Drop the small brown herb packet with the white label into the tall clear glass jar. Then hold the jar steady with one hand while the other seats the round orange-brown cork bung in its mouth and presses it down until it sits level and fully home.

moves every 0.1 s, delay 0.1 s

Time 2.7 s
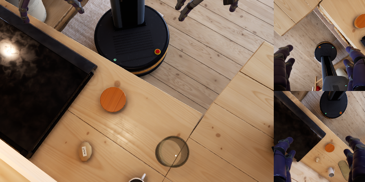C574 R434669365500600500598500518152t522413676i522587676m478587676r478413676e375632449 L559678371500600500402500481151t522588676i522412676m478412676r478588676e616637458

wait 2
R497500499
R494500497499501499500
R490500495498502498500
R485500493497503498500
R481500491496504497500
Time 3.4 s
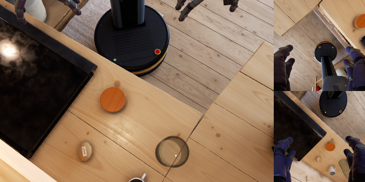C574 R430670363502600497599498516152t522413676i522587676m478587676r478413676e373635450 L559678371500600500402500481151t522588676i522412676m478412676r478588676e616637458

R478501489496505496500
R475502488496505496500
R472504486495505496500
R470507485494506496500
R468509484494507496500
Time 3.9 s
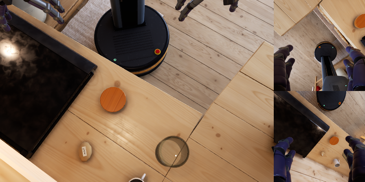C574 R416671356510599487599491506152t522413676i522587676m478587676r478413676e365644453 L559678371500600500402500481151t522588676i522412676m478412676r478588676e616637458

R467511482495507495500
R467514480495506495500e483529498
R468518479495506495500e483533496
R469522478495506495500e485533496
R472525476495505496500e487534494
